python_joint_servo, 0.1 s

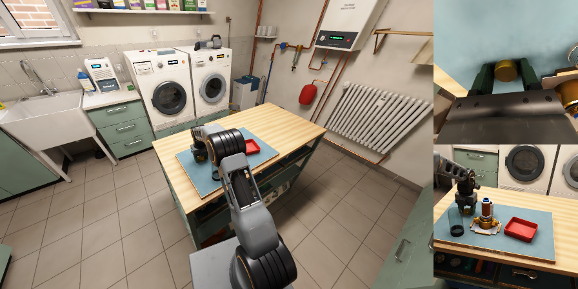R joints -4 47 76 0 57 -6, 614 43 34, 0 0 -100, 18 -98 0, 52. Torso joints 470. Camera 20 140 656, 72 -24 -66, -31 -95 0
arm.servo_j([-0.075, 0.813, 1.325, 0.005, 1.002, -0.106])
arm.gripper.move(0.052)
torso.move(0.470)

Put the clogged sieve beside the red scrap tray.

arm.servo_j([-0.076, 0.796, 1.323, 0.005, 1.021, -0.106])
